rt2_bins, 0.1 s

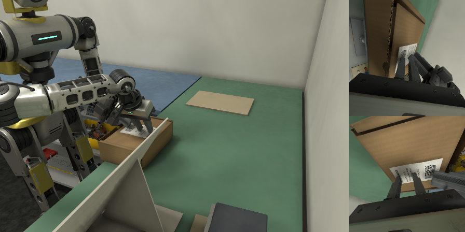R 479 20 90, 4 43 -90, -100 -5 -7, 30. L 409 21 96, 87 4 -49, 49 2 87, 10. Base. Camera 918 -624 511, -41 80 -44, 89 45 0

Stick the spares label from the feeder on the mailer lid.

0 128 128 128 128 128 128 185 127 128 126 128 128 128 231 128 128 128
